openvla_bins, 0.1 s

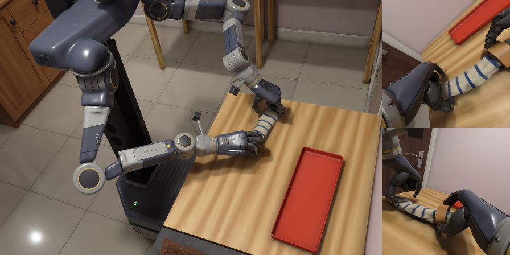R 204 50 1243, 72 18 67, 69 -28 -67, 49, tips 15 12 124, 23 76 125, 6 77 125, -10 43 56, -22 42 51. L 276 -49 1333, 16 66 73, -90 -22 39, 42, tips 15 -8 118, 15 -86 119, 6 -44 74, -10 -40 66, -21 -39 59. Base. Camera 1027, -16 -66 -73

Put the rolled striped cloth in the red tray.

128 128 128 128 128 128 91 128 128 128 128 128 128 128 128 128 128 128 128 128 128 128 128 131 131 128 128 128 110 128 128 128 128 128 128 128 128 128 128 128 128 128 128 128 128 128 128
